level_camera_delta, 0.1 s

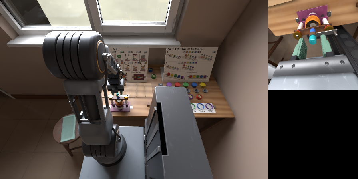R -107 604 412, 0 100 0, 100 0 0, 41. Base. Head -89 54. Camera 1547, 0 81 58, 100 0 0

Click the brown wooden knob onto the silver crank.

R528484502500500500500 B500500500
